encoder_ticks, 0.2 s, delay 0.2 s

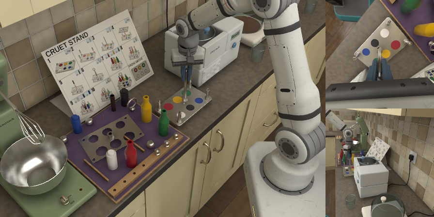R joints 51 24 110 -1 47 -149, 364 -383 154, -2 0 -100, 99 15 -2, 10. Torso joints 580. Base. Camera 449 650 1011, 0 -71 -70, -100 -1 1
2630,2323,3296,2035,2581,355,10,580,0,0,2048

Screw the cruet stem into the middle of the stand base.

2631,2325,3299,2038,2573,352,0,580,0,0,2048
